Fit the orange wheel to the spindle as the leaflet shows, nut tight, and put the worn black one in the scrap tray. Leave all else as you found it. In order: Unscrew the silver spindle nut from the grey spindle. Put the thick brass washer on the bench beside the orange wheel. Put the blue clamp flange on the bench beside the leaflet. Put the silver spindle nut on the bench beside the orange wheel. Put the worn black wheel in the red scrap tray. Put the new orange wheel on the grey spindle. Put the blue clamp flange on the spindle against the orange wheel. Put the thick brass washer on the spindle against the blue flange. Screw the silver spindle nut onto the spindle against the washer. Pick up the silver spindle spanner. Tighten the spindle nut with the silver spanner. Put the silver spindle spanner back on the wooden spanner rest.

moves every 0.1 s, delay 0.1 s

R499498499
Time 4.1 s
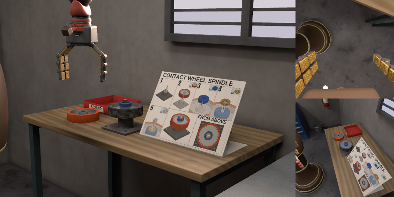C512 R448551572500600500593500463132e379405590

B501497500
B502490500
B504481500
R501500499 B507471500
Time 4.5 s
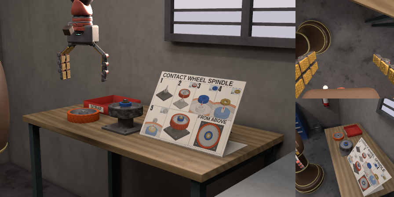C512 R450550571501600500593499463132e381405589

B509462501
R502500500 B511455501
B513449500
B514445500
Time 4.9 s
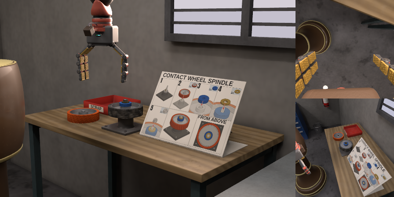C512 R468551569500600500593500463132e397405587

B514442501
B514441501
B513443501
B512446500
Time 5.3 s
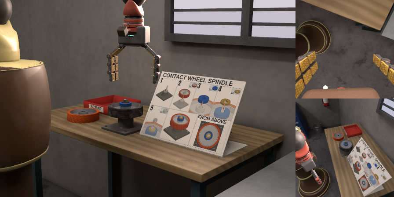C512 R493551566500600500593500463132e421405584

B512450500
B511457500
B508465501
B506473501
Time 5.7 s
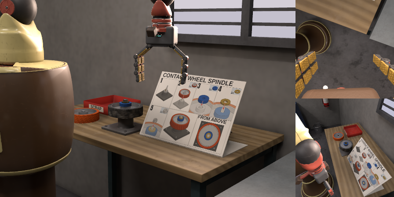C512 R514551563500600500593500463132e442405581

B504483500
hold
hold
hold
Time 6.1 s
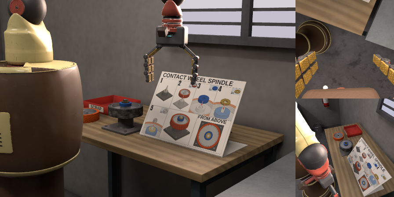C512 R520551562500600500593500463132e450405580

hold
hold
R496501512500507500460
R489501526500514501460
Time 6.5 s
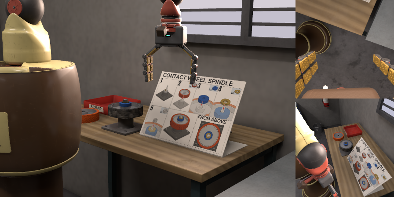C512 R519551562500600500592500462132e450405580

R483502541500521500460
R480503549500526500500
R478504553501528500460
R479505553501528500460
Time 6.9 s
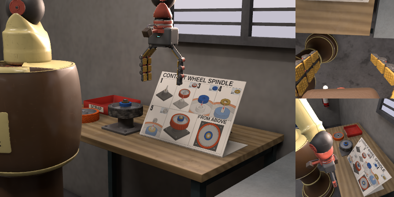C512 R512553580500600499575500433120e447403587

R480505552501528500460
R480504552501528500460
R480504552501528500460
R479504552501528500462
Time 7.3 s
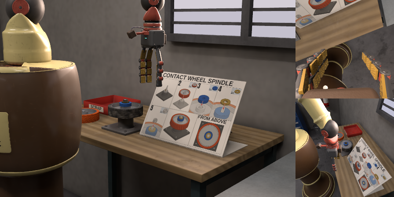C512 R504555603500600499541499409084e443402597

R479505553501528500500
R479505553502529500500
R479505553502529501500
R479504552502529501500
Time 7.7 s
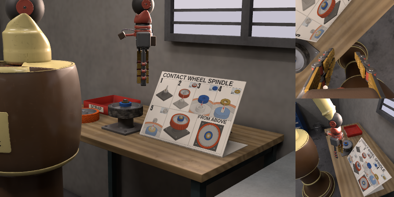C512 R496558626500600499499499400050e441402607

R480504553501528500500
R479505553501528500500
R479505553501529500500
R480505553502529500500
